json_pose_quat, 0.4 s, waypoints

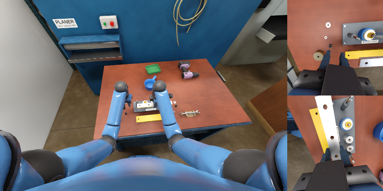R 508 -86 153, 7 2 -100, 99 11 7, 32. L 510 127 143, 6 -2 -100, -14 -99 1, 32. Base. Head 0 55. Camera 103 0 845, 57 0 -82, 0 -100 0
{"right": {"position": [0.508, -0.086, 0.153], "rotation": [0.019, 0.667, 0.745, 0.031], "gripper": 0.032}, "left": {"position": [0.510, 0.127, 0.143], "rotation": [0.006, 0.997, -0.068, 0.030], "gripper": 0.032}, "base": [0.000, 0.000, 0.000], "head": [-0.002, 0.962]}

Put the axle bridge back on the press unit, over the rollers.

{"right": {"position": [0.573, -0.061, 0.155], "rotation": [0.000, 0.667, 0.745, -0.001], "gripper": 0.001}, "left": {"position": [0.497, 0.152, 0.078], "rotation": [0.000, 0.998, 0.056, 0.001]}}
